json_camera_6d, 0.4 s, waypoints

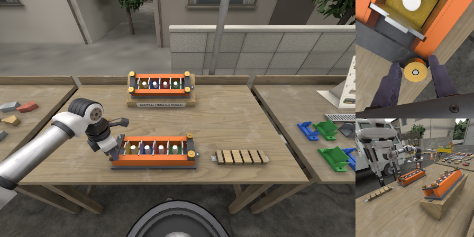R -255 138 548, 0 71 70, 71 49 -50, 38. Base. Head 0 45. Camera 572, 0 -71 -71
{"arm": {"position": [-0.255, 0.138, 0.548], "rotation": [0.703, -0.500, 0.506, 0.712, 0.494, -0.500], "gripper": 0.038}, "base": [0.000, 0.000, 0.000], "head": [0.000, 0.786]}

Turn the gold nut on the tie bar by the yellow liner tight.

{"arm": {"position": [-0.257, 0.138, 0.547], "rotation": [-0.066, -0.700, 0.711, 0.998, -0.047, 0.047], "gripper": 0.038}, "base": [0.000, 0.000, 0.000], "head": [0.000, 0.786]}
